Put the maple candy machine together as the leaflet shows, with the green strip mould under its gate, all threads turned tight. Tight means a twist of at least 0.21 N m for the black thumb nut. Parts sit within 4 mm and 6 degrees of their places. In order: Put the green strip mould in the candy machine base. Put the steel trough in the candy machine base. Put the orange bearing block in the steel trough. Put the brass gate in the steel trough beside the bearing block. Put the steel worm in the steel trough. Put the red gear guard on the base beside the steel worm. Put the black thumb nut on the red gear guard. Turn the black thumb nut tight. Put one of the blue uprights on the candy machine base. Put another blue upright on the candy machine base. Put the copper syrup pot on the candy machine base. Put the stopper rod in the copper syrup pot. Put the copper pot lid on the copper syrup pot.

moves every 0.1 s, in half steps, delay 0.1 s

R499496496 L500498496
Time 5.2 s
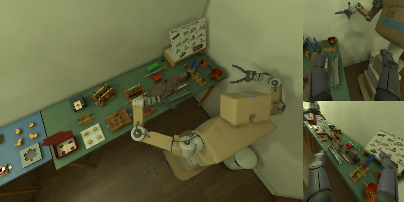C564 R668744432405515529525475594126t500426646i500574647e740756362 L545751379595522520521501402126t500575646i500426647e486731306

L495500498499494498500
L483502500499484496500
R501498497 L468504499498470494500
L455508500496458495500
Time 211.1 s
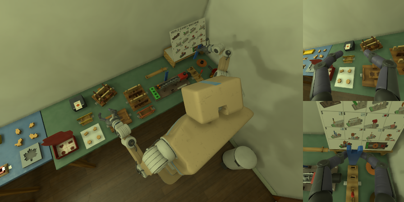C564 R613750508462564567587500549023t500481645i500520646e631723408 L425735346435537566576528559051t500534645i500467646e495751259

R438508421502500499500
R434510414
R433512412
R429516407
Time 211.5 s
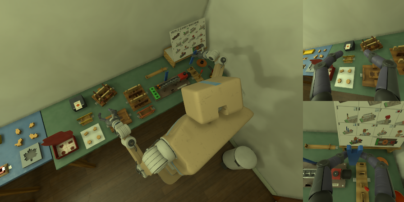C564 R600752492463563568587499549023t500481645i500520646e622735398 L425735345435537566576528559051t500534645i500467646e495751259

R422518401500500500500
R418520396
R418522394
R420522395
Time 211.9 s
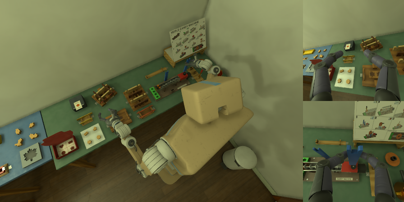C564 R584757472463563568587498548023t500481645i500520646e611746381 L425735346435537566576528559051t500534645i500467646e495751260

R423522397500500500500
R433522408
R445524422
R448530430
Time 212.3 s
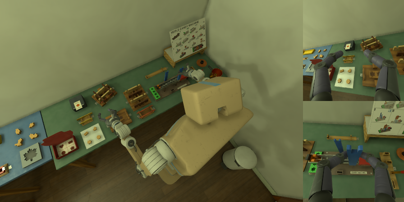C564 R568762452464564568587498549023t500481645i500520646e618752360 L425735345435537566576528559051t500534645i500467646e496751260

R451544431499498503500
R458558434498500501500
R472558455
R490552478
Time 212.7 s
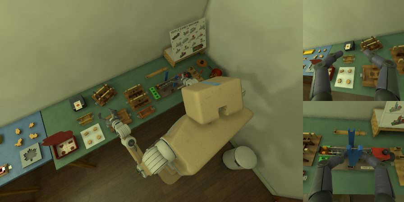C564 R559773439463564567587498549023t500481645i500520646e634750363 L425735346435537566576528559051t500534645i500467646e495751260

R497540493498500501500
R501526497
R502514499e503498503
R501506497
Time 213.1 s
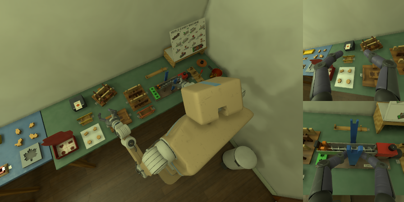C564 R558781438463565567587499549023t500481645i500520646e634750361 L425735345435537566576528559051t500534645i500467646e495751260

hold
hold
R502496499
hold
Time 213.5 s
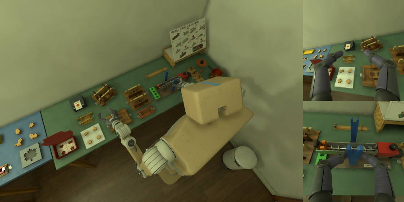C564 R558782438463565567587499549023t500481645i500520646e634750361 L425735345435537566576528559051t500534645i500467646e495751260

hold
hold
hold
hold
R504498499
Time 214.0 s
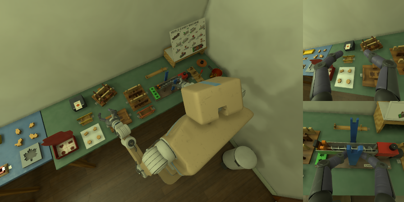C564 R558782438463565567587499549023t500481645i500520646e634750361 L425735345435537566576528559051t500534645i500467646e495751260

hold
hold
hold
R500498500
R500502500
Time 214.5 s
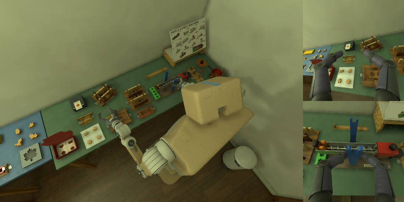C564 R558782438463565567587499549023t500481645i500520646e635750361 L425735345435537566576528559051t500534645i500467646e495751260

R500504500
R501504497
R501504497
R501506497
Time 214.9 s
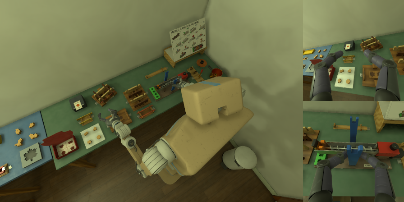C564 R558783438463565567587499549023t500481645i500520646e634750361 L425735345435537566576528559051t500534645i500467646e495751260

R502506499
R502504499
R501502497
hold
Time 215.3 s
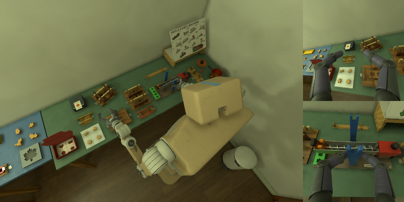C564 R558785438463564567587499549023t500481645i500520646e634750361 L425735345435537566576528559051t500534645i500467646e495751260

hold
hold
R502512499
R502526499
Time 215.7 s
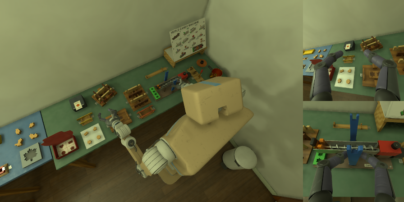C564 R558785438463564567587499549023t500481645i500520646e634750360 L425735345435537566576528559051t500534645i500467646e495751260

R501528497
R501520497
R501510497
hold
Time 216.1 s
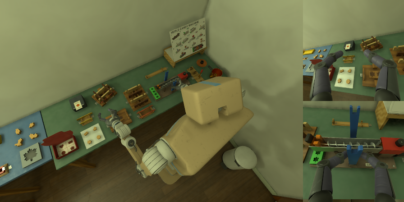C564 R558791438463564567587499549023t500481645i500520646e634750359 L425735345435537566576528559051t500534645i500467646e495751260

hold
Rt500516493i500476490
Rt500499500i500499500
Rt500498500i500502500
Rt500496500i500504500
Rt500490500i500510500
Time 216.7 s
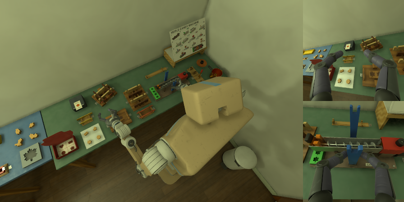C564 R558791438463564567587499549028t500478645i500523646e634750359 L425735345435537566576528559051t500534645i500467646e495751260

Rt500474500i500524500
Rt500467500i500532500
Rt500463500i500537500
Rt500474501i500530500
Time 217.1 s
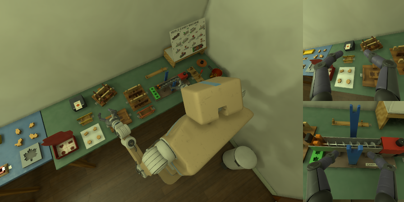C564 R558791438463565567587499549082t500450646i500548647e634750359 L425735345435537566576528559051t500534645i500467646e495751260

Rt500485501
Rt500493500
Rt500495499
Rt500498499
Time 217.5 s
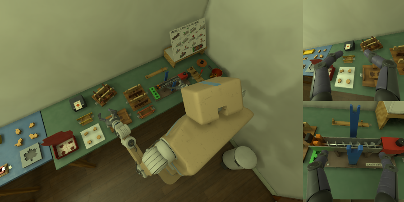C564 R558791438463565567587499549126t500429647i500572647e634750359 L425735345435537566576528559051t500534645i500467646e495751260

hold
R503492497
R505482492
R508470488
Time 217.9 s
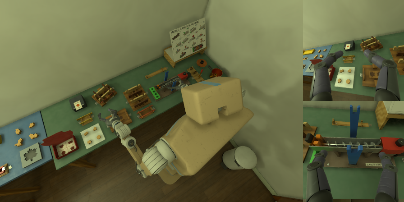C564 R558791438463565567587499549126t500427646i500573647e634750359 L425735345435537566576528559051t500534645i500467646e495751260

R509460484
R514452480e515496501
R519448478499498498500
R523452481
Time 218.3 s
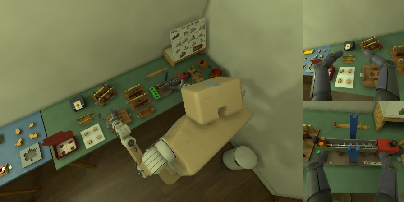C564 R561782435463565567587499549126t500427646i500573647e636750358 L425735345435537566576528559051t500534645i500467646e495751260

R523466487499498496500
R519480493499498496500
R509492496
hold
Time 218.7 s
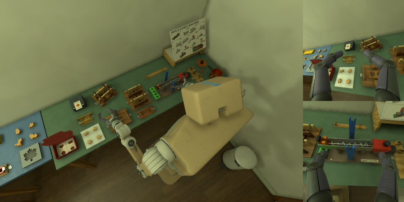C564 R564776432463566566586497551126t500427646i500573647e640749358 L425735345435537566576528559051t500534645i500467646e495751260

hold
hold
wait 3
R502498499 B499498502
B495494508
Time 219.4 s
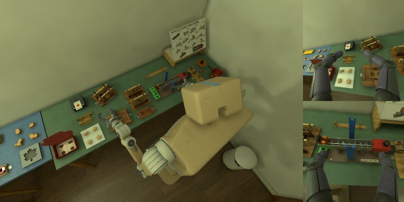C564 R564776432463566565586497551126t500427646i500573647e641749358 L425735345435537566576528559051t500534645i500467646e495751260

B489487517
B483479526
B479472534
L509494501 B475467540
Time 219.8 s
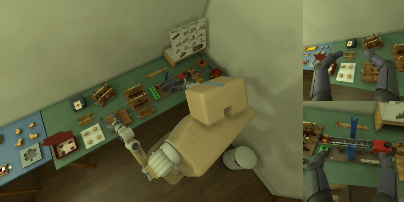C564 R565776432460566563583497556126t500427646i500573647e645748362 L431736337431537563572528563051t500534645i500467646e504751256

B471462547
B468459551
B467456554
B466454556
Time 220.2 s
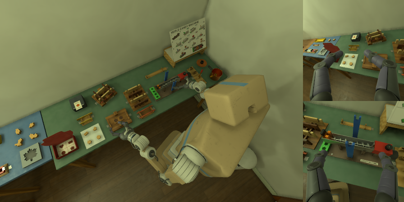C564 R568776432451566557574497567126t500427646i500573647e656748372 L448735319423537552563528573051t500534645i500467646e530751250

B466454556
B467455555
B469458551
B472463545
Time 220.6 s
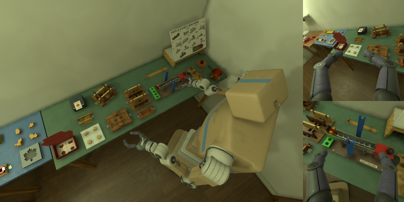C564 R571776432443566548563497578126t500427646i500573647e667749388 L471735301416537539550528582051t500534645i500467646e563751246

B475468539
B480474532
B484480525
R499498496 B490487516
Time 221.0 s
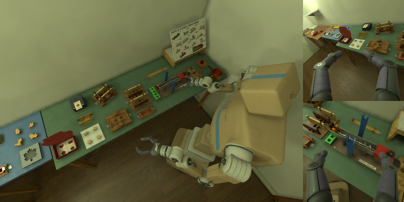C564 R573776433438566542554497584126t500427646i500573647e674749400 L488735292412537530541528587051t500534645i500467646e587751247

hold
hold
hold
hold
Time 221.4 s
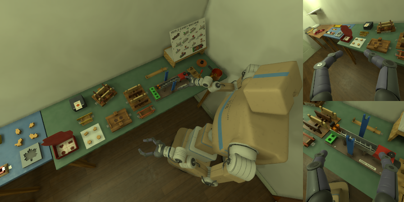C564 R574777433437566541552497585126t500427646i500573647e675749403 L491735290411537528539528588051t500534645i500467646e593751247

hold
hold
hold
hold
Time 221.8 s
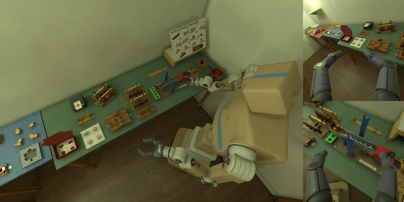C564 R574777432437566541552497585126t500427646i500573647e676748403 L491735290411537528540528587051t500534645i500467646e593751247

hold
R518498508499498496500
R536498521500496494500
R555498533498494490500e555468545
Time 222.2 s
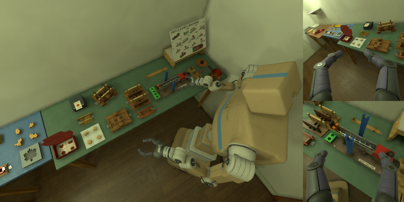C564 R574777433438567540552497586126t500427646i500573647e677748403 L490735290411537528540528588051t500534645i500467646e593751247

R565502537498492488500e557460555
R581506544496490484500e553450568
R591510549496488482500e550436577
R599514555494488479500e552420581
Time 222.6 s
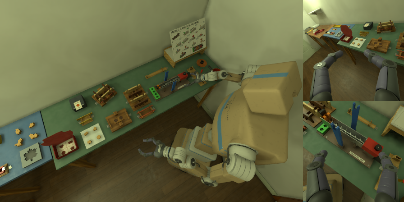C564 R590777442442573536546493589126t500427646i500573647e689740414 L491735290411537528540528587051t500534645i500467646e593751247

R607516556493486477500e552412570
R609516557493486475500
R609518557493486475500
R604520555493486477500
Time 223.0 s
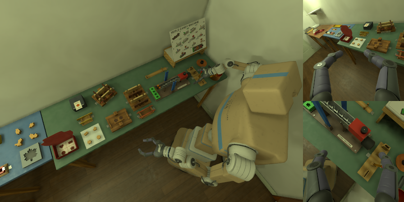C564 R612782454452583527535491593126t500427646i500573647e700723427 L491735291411537528540528587051t500534645i500467646e593751247

R604522555493486477500
R607522556495486474500
R604524555494486472500e506468517
R601528554494484472500
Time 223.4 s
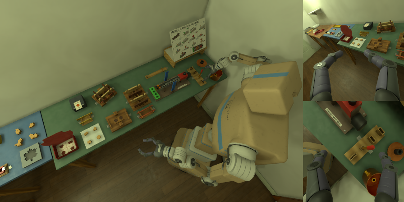C564 R635787466464592518524490597126t500427646i500573647e707712430 L491735291411537528540528587051t500534645i500467646e593751247

R603530553492484473500
R603532553491484471500
R593530548492486473500
R585530545492486473500
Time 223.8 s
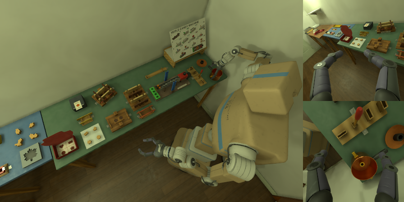C564 R656794477481598508510494599126t500427646i500573647e705706435 L491735291411537528540528587051t500534645i500467646e593751247

R574528538493488475500
R562522530494490479500
R551516523496492482500
R533508513498494488500
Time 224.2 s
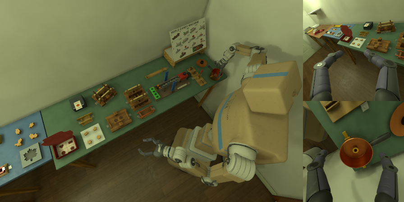C564 R671801485496600501501499600126t500427646i500573647e697702444 L491735291411537528540528587051t500534645i500467646e593751247

R515502505
R506498498
hold
hold
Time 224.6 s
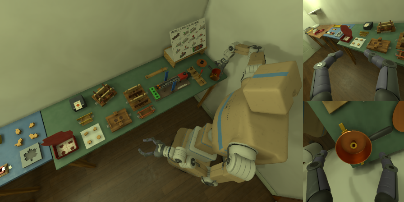C564 R675802487500600500499500600126t500427646i500573647e694702446 L491735291411537528540528587051t500534645i500467646e593751247

hold
hold
R500496494
R500494494
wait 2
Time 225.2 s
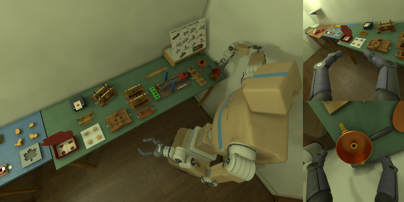C564 R674802486500600500499500600126t500427646i500573647e694701446 L491735291411537528540528587051t500534645i500467646e593751247

hold
R502514499
R503532501
R503546501
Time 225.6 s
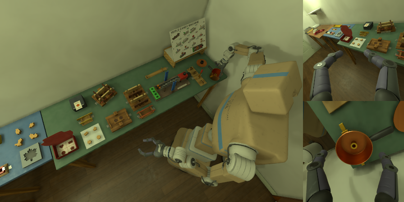C564 R675804486500600500499500600126t500427646i500573647e693702446 L491735291411537528540528587051t500534645i500467646e593751247

R503546501500500500500
R502540499
R501528497
R500512496
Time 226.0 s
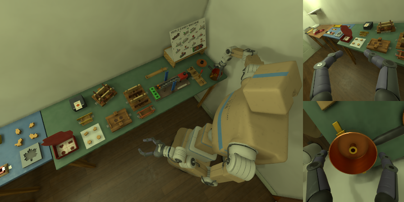C564 R675813487500600500499500600126t500427646i500573647e687710446 L491735291411537528540528587051t500534645i500467646e593751247

R501500497
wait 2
Rt500505501i500496500
Rt500506500
Ri500496500
Rt500503500i500496500
Rt500503500i500496500
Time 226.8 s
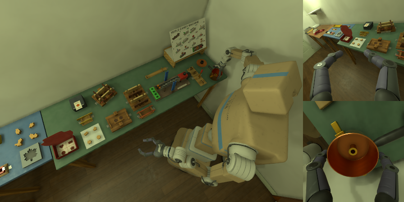C564 R675815487500600500499500600120t500432646i500569647e686712445 L491735291411537528540528587051t500534645i500467646e593751247

Rt500503500i500496499
Rt500503500i500497500
Rt500503500i500496500
Ri500495500
Rt500503500
Rt500498500i500496500
Rt500506501i500491501
Rt500521502i500469501
Rt500536500i500450495
Rt500539498i500445491
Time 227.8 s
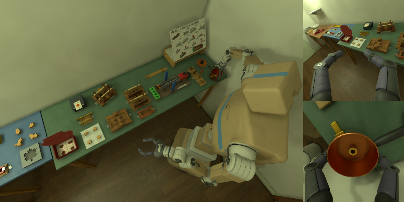C564 R675815487500600500499500600103t500438646i500558647e686712445 L491735291411537528540528587051t500534645i500467646e593751247

R501490497t500540497i500444489
R501482497
R501472497i500443489
R501466497
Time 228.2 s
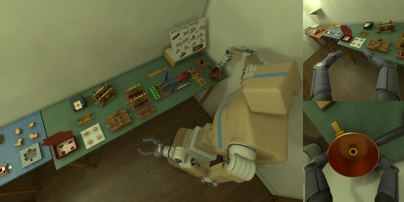C564 R675814487500600500499500600101t500440646i500558647e687711445 L491735291411537528540528587051t500534645i500467646e593751247

R500462496
R500464496
R501476497
R501488497
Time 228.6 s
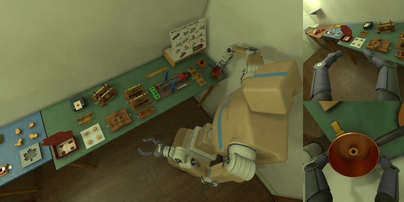C564 R675808487500600500499500600101t500441646i500559647e690706446 L491735291411537528540528587051t500534645i500467646e593751247

hold
hold
R484488508504506500500
R465482520507512502500
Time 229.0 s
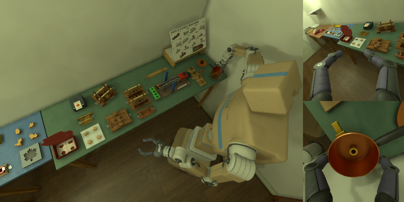C564 R675807487500600500499500600101t500441646i500559647e691705446 L491735291411537528540528587051t500534645i500467646e593751247

R439472536511518502500
R419466547514524503500
R404458551515528505500
R393454546513532506500
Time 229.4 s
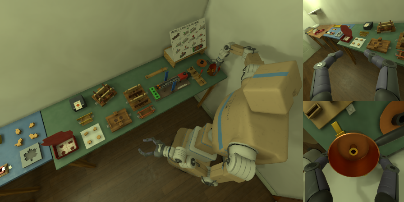C564 R663803495499600507512493599101t500441646i500559647e685707448 L491735291411537528540528587051t500534645i500467646e593751247

R385450541513536506500
R383448531512536504500
R379446520511536502500
R376446510511536502500
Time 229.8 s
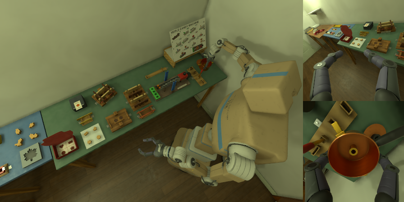C564 R643796504499599514533487593101t500441646i500559647e670710451 L491735291411537528540528587051t500534645i500467646e593751247

R373446496510536503500
R377448484509536501500
R381450472507536502500
R379448462507538502500
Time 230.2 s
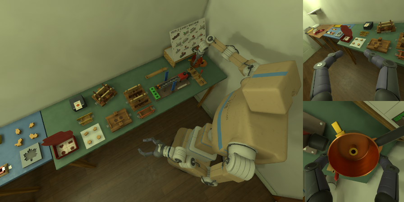C564 R617786506503598520557482580101t500441646i500559647e649709452 L491735291411537528539528588051t500534645i500467646e593751247

R382448454506536500500e399490470
R388450446504534500500e407494462
R396452439501534502500e413484462
R397446436501536502500
